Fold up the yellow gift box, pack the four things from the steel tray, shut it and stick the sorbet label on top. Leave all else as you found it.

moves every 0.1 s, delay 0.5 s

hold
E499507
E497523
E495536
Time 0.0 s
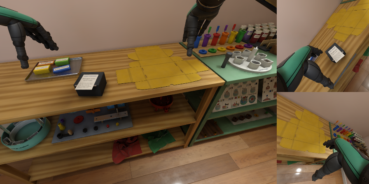C543 R540546353501600500519500598096t515488623i521606624m504606625r487607622l472604602e592532274 L425544337500600499480499402096t515512623i521394624m504394625r487393622l472396602e379550264 E511535

E496535
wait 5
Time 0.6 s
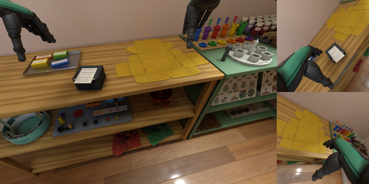C549 R539544354501600500518500598096t515488623i521606624m504606625r487607622l472604602e591530275 L424542337500600499481499402096t515512623i521394624m504394625r487393622l472396602e379548263 E510540

hold
hold
R500496499e501492498 L500496499
R500487499e502477494 L500488499e499487497
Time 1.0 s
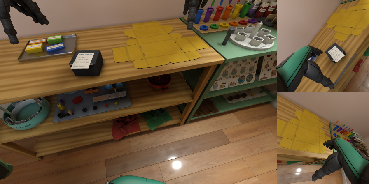C552 R538543355501600500518500598096t515488623i521606624m504606625r487607622l472604602e591529277 L424541337500600499481499402096t515512623i521394624m504394625r487393622l472396602e378547263 E510543

R500477498501500500500e502465491 L500479498501500500500e499477495
R500474498e500462490 L500474498e499473495
R500477498e499465491 L500476499e500474497
R500483501e498470493 L500482501e500478497
R500493502499500500500e499480495 L500492502499500500500e500487498
R500500502e500491498 L500499502e500495498
hold
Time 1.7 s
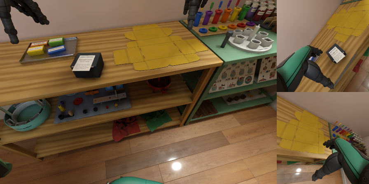C551 R538542357501600501518499598096t515488623i521606624m504606625r487607622l472604602e592522275 L424540338500600500481500402096t515512623i521394624m504394625r487393622l472396602e378545264 E510543

hold
hold
hold
R499499500500500501500 L500499500
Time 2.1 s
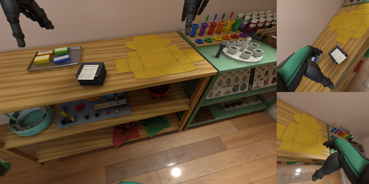C549 R539544360501600500518500598096t515488623i521606624m504606625r487607622l472604602e592522277 L425542342500600499481499402096t515512623i521394624m504394625r487393622l472396602e379547267 E510543

R496500500500500504500
R491502499499501508500
R486503498498502514500e503503499
R480503497497503519500e505503497
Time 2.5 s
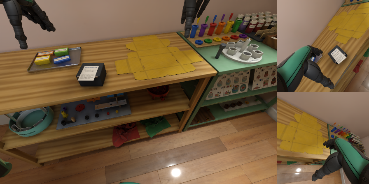C549 R539545360501600500518500598096t515488623i521606624m504606625r487607622l472604602e592522277 L425543342500600499481499402096t515512623i521394624m504394625r487393622l472396602e379547267 E510543

R475501496496504525500e506504497
R470498495495506531500e508506496
R467494494492508537500e509507495
R465487493489510542500e509508495
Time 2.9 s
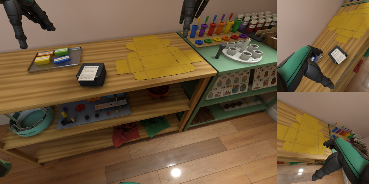C549 R536546360493600499518502598096t515488623i521606624m504606625r487607622l472604602e593523277 L425543342500600499481499402096t515512623i521394624m504394625r487393622l472396602e379547267 E510543

R466477493485512547500e510509494
R470470493481514550500e510512495
R478461497476517554500e511513494
R488453503471518557500e512512491
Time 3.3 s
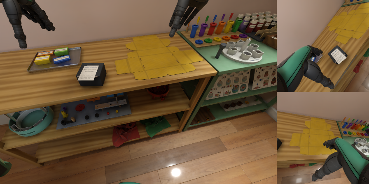C549 R524545358456590495522516596096t515488623i521606624m504606625r487607622l472604602e595525275 L425542342500600499481499402096t515512623i521394624m504394625r487393622l472396602e379547267 E510543

R501448508467519560500e512512491
R515447514463519562500e512513490
R530451520458518564500e512515490
R544457527455516566500e511514490
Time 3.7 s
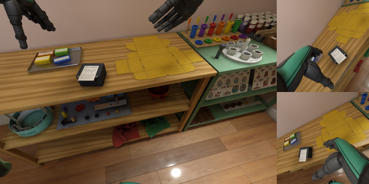C549 R508534355409541492516551585096t515488623i521606624m504606625r487607622l472604602e599529273 L425542342500600499481499402096t515512623i521394624m504394625r487393622l472396602e379547267 E510543

R555471531453514567500e510514490
R563485533453513567500
R567500532453512567500
R567516529453510567500
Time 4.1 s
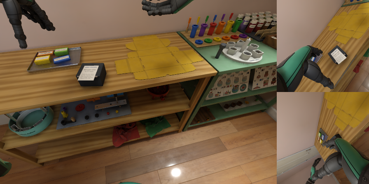C549 R510510361410460520475582551096t515488623i521606624m504606625r487607622l472604602e604534269 L425543342500600499481499402096t515512623i521394624m504394625r487393622l472396602e379547267 E510543

R563529524455509567500
R556540518458510564500
R547548511461510560500
R539550504464510557500
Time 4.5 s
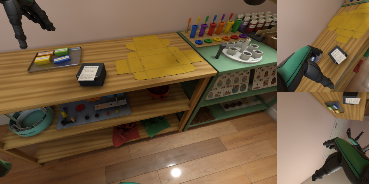C549 R535499375476435572413548514096t515488623i521606624m504606625r487607622l472604602e608540264 L425543342500600499481499402096t515512623i521394624m504394625r487393622l472396602e379547266 E510543

R530550498467510552500e505509492
R522548493470510547500e505506492
R516544490473510541500e505505492
R510538489477510535500e503505494
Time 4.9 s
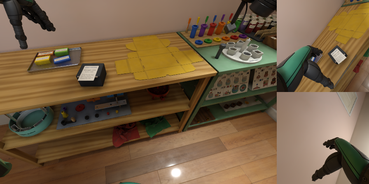C549 R562514386525495597408467523096t515488623i521606624m504606625r487607622l472604602e611544261 L425543342500600499481499402096t515512623i521394624m504394625r487393622l472396602e379547267 E510543

R507531489480509529500e503504495
R504525490484507523500e502502496
R502519491488505517500
R501511494492504511500
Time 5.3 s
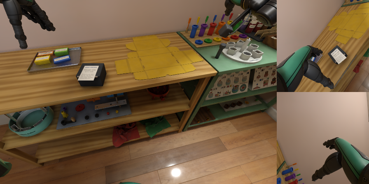C549 R574537384519556581453433557096t515488623i521606624m504606625r487607622l472604602e613548257 L425543342500600499481499402096t515512623i521394624m504394625r487393622l472396602e379547267 E510543

R500506497496502505500
hold
hold
R500499500500500500500
